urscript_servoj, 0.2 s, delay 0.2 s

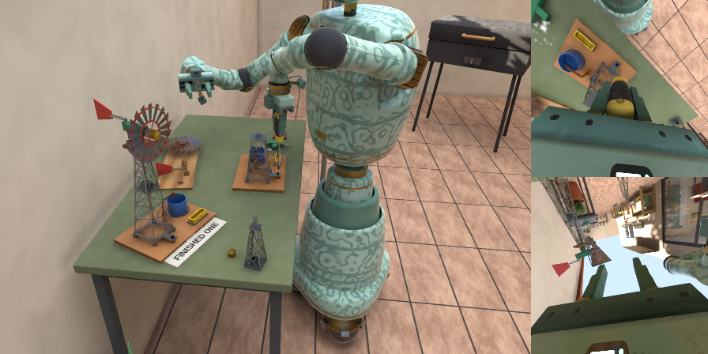R joints 42 38 -24 101 -83 63 107, 538 -115 307, 25 97 -7, -97 25 0, 46. L joints 118 12 -109 122 123 -81 121, 330 14 197, -1 1 -100, 11 99 1, 33. Torso joints 297. Base. Camera 939 1035 729, -41 -75 -51, -88 48 0
servoj([0.7390, 0.6601, -0.4172, 1.7604, -1.4436, 1.1072, 1.8648]) # right
rq_move(147) # right
servoj([2.0558, 0.2125, -1.8990, 2.1244, 2.1403, -1.4143, 2.1171]) # left
rq_move(179) # left
set_torso([0.297])
set_base([0.000, 0.000, 0.0000])

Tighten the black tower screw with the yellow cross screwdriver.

servoj([2.0521, 0.2017, -1.9002, 2.1200, 2.1359, -1.4106, 2.1224]) # left
rq_move(202) # left
set_base([0.000, 0.000, 0.0004])
